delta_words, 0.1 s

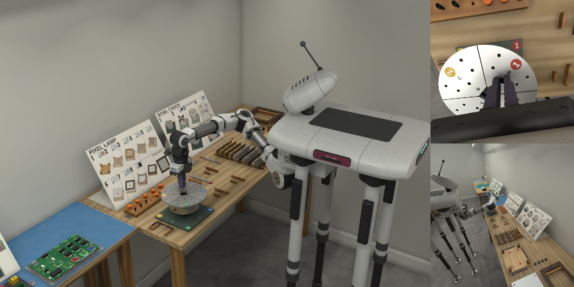R -168 1077 1757, 0 100 0, 49 0 87, 8. Base. Camera 2063, -1 45 89, 100 2 0

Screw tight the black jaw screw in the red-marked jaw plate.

R up 1 near 1 cw 31 close 8 B500500500
